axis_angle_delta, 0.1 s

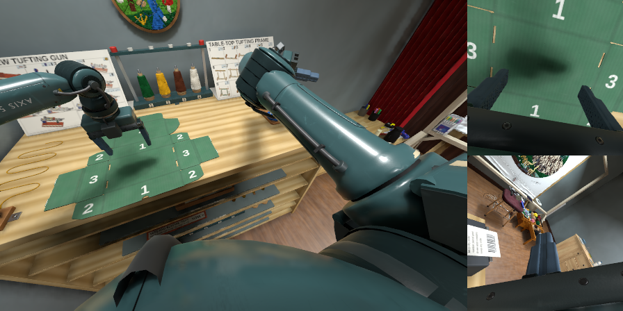R 501 -491 244, -59 -80 -12, -38 15 91, 0. L 569 126 102, 13 0 -99, 2 -100 0, 100. Base. Camera 104 -32 428, 65 -28 -71, -39 -92 0

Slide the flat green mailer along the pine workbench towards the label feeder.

right position: 1.2 0.0 2.3; rotation: -0.42 0.91 -0.05 23.8
left position: 1.2 1.8 -0.7; rotation: 0.04 -1.00 0.02 0.9
